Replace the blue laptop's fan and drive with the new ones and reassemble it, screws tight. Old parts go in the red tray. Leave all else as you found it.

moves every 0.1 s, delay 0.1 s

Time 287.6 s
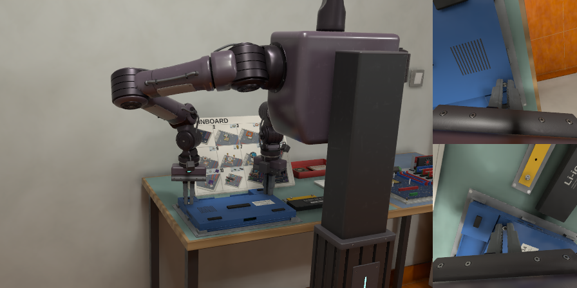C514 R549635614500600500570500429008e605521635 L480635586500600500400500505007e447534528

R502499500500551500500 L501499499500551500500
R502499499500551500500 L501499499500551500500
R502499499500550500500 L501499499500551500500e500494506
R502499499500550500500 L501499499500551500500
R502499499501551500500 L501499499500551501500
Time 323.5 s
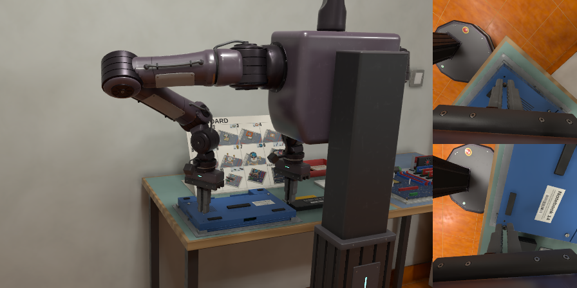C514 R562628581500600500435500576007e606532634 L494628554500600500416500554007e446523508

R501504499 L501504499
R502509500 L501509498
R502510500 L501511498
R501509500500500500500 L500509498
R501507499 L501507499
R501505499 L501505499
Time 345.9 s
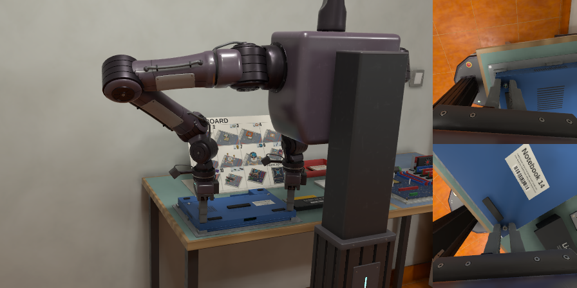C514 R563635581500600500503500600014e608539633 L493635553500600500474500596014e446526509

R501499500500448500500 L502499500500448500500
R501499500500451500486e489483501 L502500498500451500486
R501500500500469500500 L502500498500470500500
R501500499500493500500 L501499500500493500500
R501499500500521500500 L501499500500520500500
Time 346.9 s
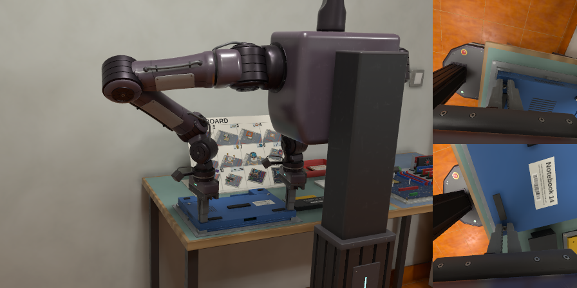C514 R563635581500600500500500600008e608540633 L493635553500600500471500596007e446526510

R501500498500530500507 L501499499500530500506
hold
hold
R502500498500496500500 L501499499500496500500
R501500500500477501500e497491502 L501499500500477500500
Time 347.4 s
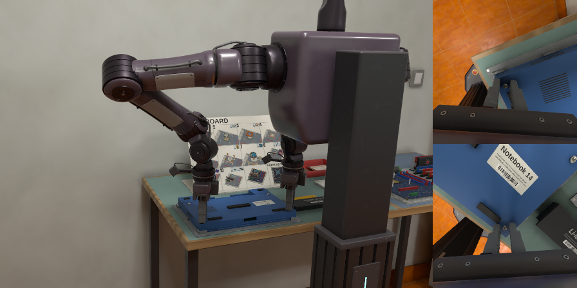C514 R563635581500600500536499593018e609542632 L493635553500600500507500600017e446526510

R501499501499458500500 L501499500500458501500
R501499501500450500500 L501500499500450501500
R501500500500448500500e490485502 L502500498500448500500
R501500500500448500500 L501499499500448500500
R500499500500452500486 L501499498500451500486e500499501
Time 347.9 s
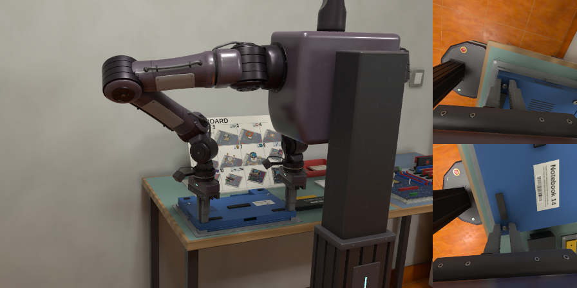C514 R563635581500600500464500593015e606536633 L493635553500600500438500579013e446526509

R501499500500470500500 L502499499501469500500
R501499499500488500500 L502499500500489500500
hold
hold
R501500499
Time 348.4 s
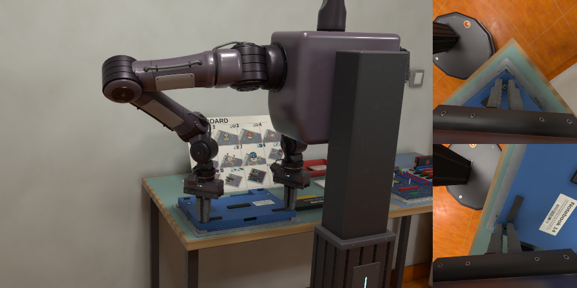C514 R563635582500600500425500566007e603532633 L494635553500600500409500541008e446526509

hold
hold
hold
R501500499500523500500 L500500500501522500500
R501500498500545500500e508512500 L500500500501545500500
R501500498500552501500 L500500500500553500500
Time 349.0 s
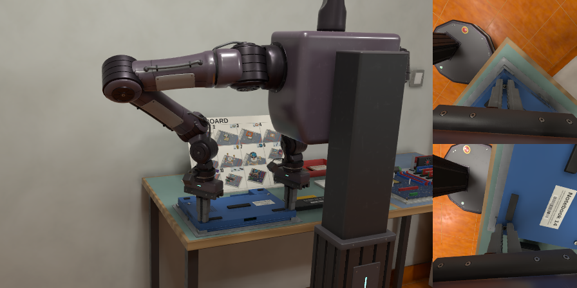C514 R563635582500600500443500582007e604533633 L493635553500600500421500562007e446526509

R501500498500553501500 L501500500500553501500
R501500498500553500500e509515498 L501500500500553501500e498499505
R501500498500549500510 L501500500500549500510
R501500498500530501507 L501500499500530500507
hold
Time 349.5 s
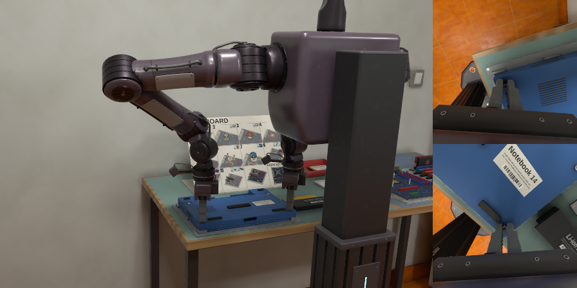C514 R563635581500600501533499595007e609541632 L493635553500600500504500600007e446526510

R501500499499501500500
R501500499499496500500 L501500498500496500500
R501500500500478500500 L501499500500477500500
R502499501500458500500e493486503 L501499500500458500500
R501499501500449500500 L502500499500450500500
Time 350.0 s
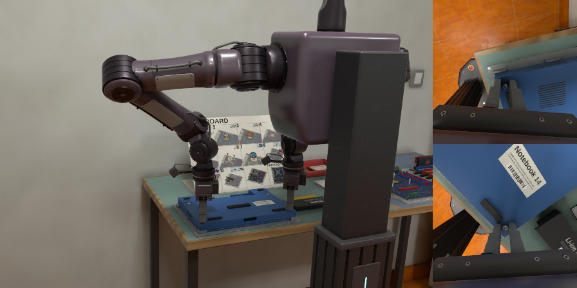C514 R563635581500600500513500599014e609541632 L493635553500600500483500599014e446526510

R501500500500448500500 L502499498500448500500e500499501
R501500499500448500500 L502499499500448500500
R500499500500452501486e490483501 L501499500500452500486
R501499501500470500500 L501500499500469500500
R502499500500492500500 L501499499500492500500
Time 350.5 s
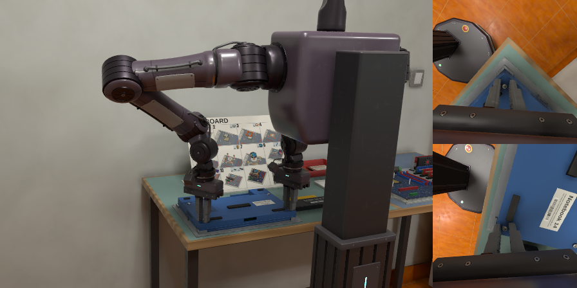C514 R563635582500600500428500570014e604533633 L493635553500600500411500546014e446526509

R501500499500520500500 L501499499500520500500
R502500499500543500500 L501499500500543501500
R502500499500552501500 L501499500500552501500
R502500498500553500500e509514498 L501499500500553500500
R501500498500553500500 L501499499500553500500
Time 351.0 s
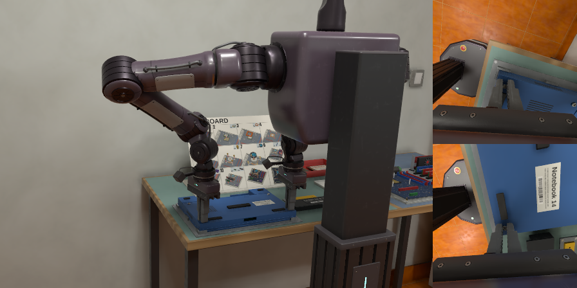C514 R563635581500600500480500598008e607537633 L493635553500600500452500588008e446526509

R501500498500549500510 L501499499500549500510e499498502
R501500498500530500507 L502499499500530500506
hold
hold
R501500500500495500500 L500499499500495500500
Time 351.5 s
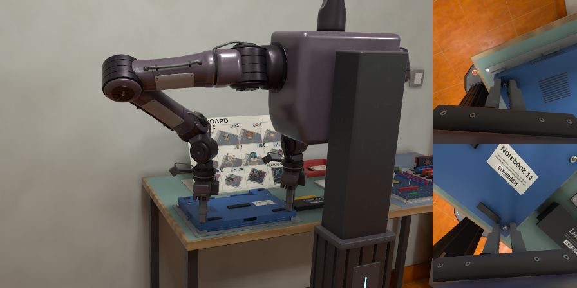C514 R563635581500600500536500593018e610542632 L493635553500600500507500600014e446526510

R501500501500477500500 L500499500500477500500
R501500500500458500500e493487503 L501500500500458500500
R501499500500450500500 L501500499500450500500
R501499500500449500500 L501499498500449500500
R501500500500448500500e490484502 L502499498500448500500
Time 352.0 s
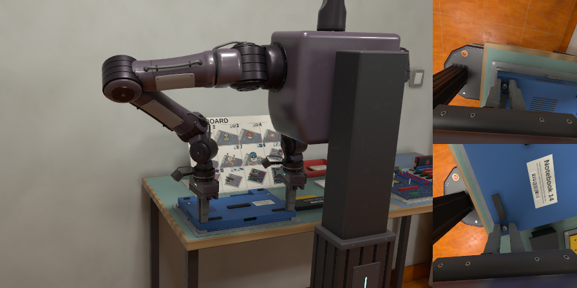C514 R563635581500600500464500593015e606536633 L493635553500600500438500579014e446526509

R501499500500451500486 L502499499500451500486e500499503
R501499500500470500500 L501499500500469500500
R501499499500493500500 L501499500500493500500
R501499499500520501500 L501500499500521500500
R501499499500542501500 L501500500500542501500
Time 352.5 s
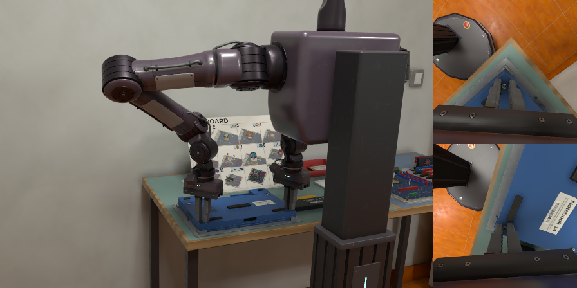C514 R563635582500600500430500571008e603532633 L493635553501600500412501548010e446526509

R502499499500551500500 L501500500500551501500
R501499498500553500500e509514499 L501500500500553500500
R501499498500553500500 L501500500500553500500
R501499498500549500510 L501500499500549500510
R501499498500530501506 L502500499500530500507e498498503
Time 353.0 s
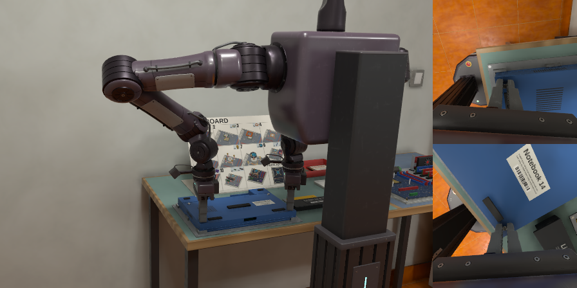C514 R563635581500600500519500598008e609540632 L493635553500600500490500599007e446526510

hold
hold
R501499499500496500500 L502500498500496500500
R501500500500478500500e495491502 L501500499500477500500
R501500501500458500500 L500499500500457500500
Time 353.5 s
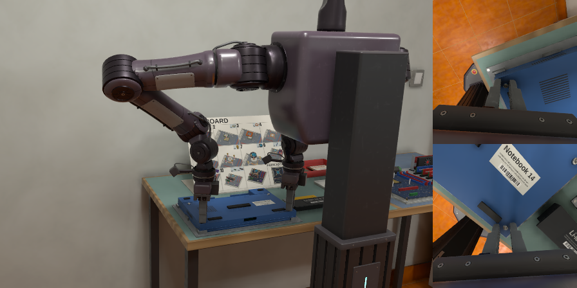C514 R563635581500600500529500596018e610542632 L493635553500600500500500600014e446526510

R501499501500449500500 L501499499500450500500
R502499500500448500500e490485501 L501499498500449500500
R501500500500448500500 L502499499500448500500
R500499500500451500486 L502499499500451500486e500499503
R501499500500470500500 L502499499500470500500
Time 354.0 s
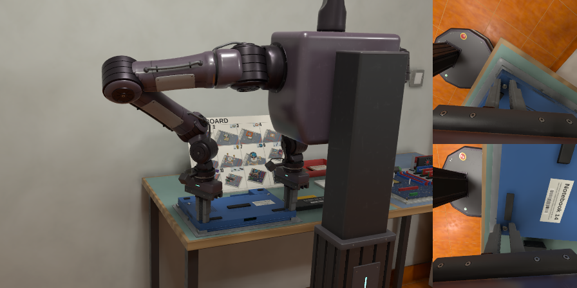C514 R563635581500600500438500579009e605535633 L494635552500600500418500557014e446526509

R501499500500493500500 L501500500500493500500
R501499499500520500500 L501500500500520500500
R501499499500543500500e508511500 L501499500500542500500
R501499499500552500500 L501499500500551501500
R501499499500553500500 L501499500501553500500
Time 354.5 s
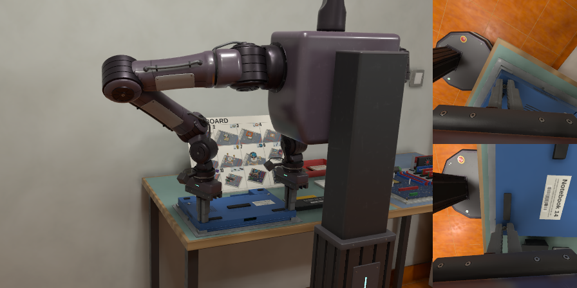C514 R563635581500600500461500592008e606535633 L493635553500600500435500576008e446526509

R501499498500553500500e508513498 L501499500500553500500
R501499498500549501510 L501499499500549500510
R501499498500529501506 L501499499500530500506
R501499499500509500500
hold
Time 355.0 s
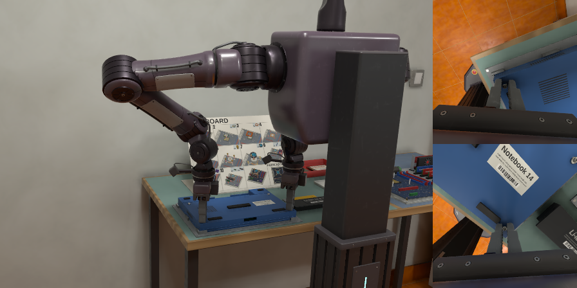C514 R563635581500600500536500593008e610542632 L493635553500600500507500600017e446526510

R501499499500496500500 L501499499500495500500
R501500500500477500500 L501499499500477500500
R502500500500458500500 L501500499500458500500e500499502
R501499500500450500500e491484503 L501500499500450500500
R501499500500448500500 L501499500500448500500
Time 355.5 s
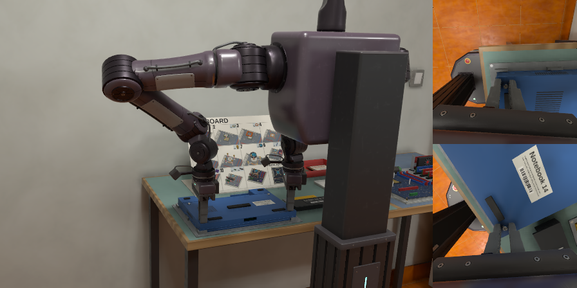C514 R563635581500600500493500600014e609540633 L493635553500600500464500593014e446526509

R501500500500448500500 L501499499500448501500
R501500499500452500486e490486501 L502499499500452501486
R501499500500470500500 L502499499500470500500
R501499500500488500500 L501499499500489500500
hold
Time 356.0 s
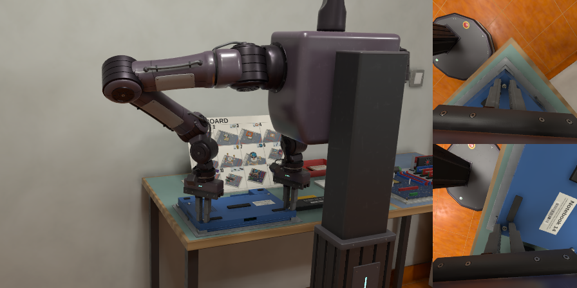C514 R563635582500600500425500567014e603532633 L493635553500600500409500542011e446526509

L501500499500500500500
hold
hold
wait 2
R501500499500523500500 L501500500500522500500
R501500499500545500500 L501500500500545500500
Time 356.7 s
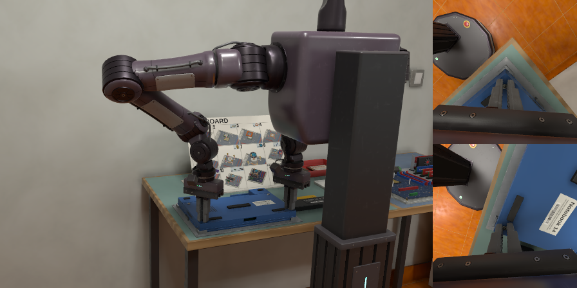C514 R563635582500600500428500570007e604534633 L493635553500600500411500546007e446526509

R501500499500552501500e510513499 L501500500500552500500
R501500499500553501500 L501500500500553500500
R501500498500553500500 L502500500500553500500
R501500498500549500510 L502500499500549500510e499498505
R501500499500530500507 L502500499500530500507
